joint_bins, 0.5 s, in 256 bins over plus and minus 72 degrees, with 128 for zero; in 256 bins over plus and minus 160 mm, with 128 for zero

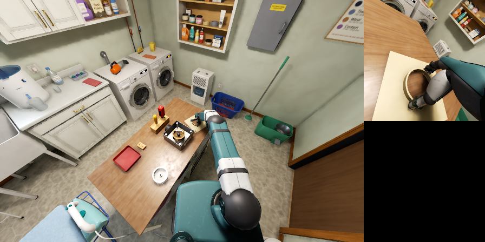R joints -5 87 50 6 -1, 775 74 23, -1 -1 -100, 100 9 -1, 86, tips 15 -4 124, 24 97 125, 6 98 125. Torso joints 869. Base. Camera 16 178 955, 63 4 -78, 6 -100 0

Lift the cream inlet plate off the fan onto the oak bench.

128 130 126 128 128 190 128 127 129 128 128 128 128 129 129 128 128 128 128
